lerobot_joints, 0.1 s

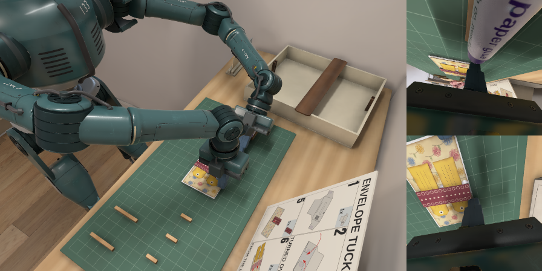R joints 95 0 -116 58 -75 71 -35, 550 4 28, 4 -2 -100, 100 1 4, 0. L joints 70 41 -83 75 -61 59 -71, 538 122 24, 1 -70 -72, 100 0 1, 0. Torso joints 336. Base. Camera 727 -378 665, -36 57 -74, 85 53 0
{"right_j1.pos": 94.6, "right_j2.pos": 0.0, "right_j3.pos": -115.8, "right_j4.pos": 58.2, "right_j5.pos": -74.6, "right_j6.pos": 70.7, "right_j7.pos": -35.3, "right_grip.pos": 0, "left_j1.pos": 70.0, "left_j2.pos": 40.8, "left_j3.pos": -83.1, "left_j4.pos": 74.7, "left_j5.pos": -60.9, "left_j6.pos": 59.1, "left_j7.pos": -71.3, "left_grip.pos": 0, "t1.pos": 335.6, "forward.pos": 0.0, "left.pos": 0.0, "turn_left.pos": 0.0}

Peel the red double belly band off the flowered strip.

{"right_j1.pos": 94.1, "right_j2.pos": -0.7, "right_j3.pos": -115.2, "right_j4.pos": 57.6, "right_j5.pos": -74.1, "right_j6.pos": 70.0, "right_j7.pos": -35.6, "right_grip.pos": 0, "left_j1.pos": 69.4, "left_j2.pos": 39.8, "left_j3.pos": -83.5, "left_j4.pos": 74.0, "left_j5.pos": -61.3, "left_j6.pos": 58.2, "left_j7.pos": -71.3, "left_grip.pos": 0, "t1.pos": 334.9, "forward.pos": -0.1, "left.pos": 0.0, "turn_left.pos": 0.0}
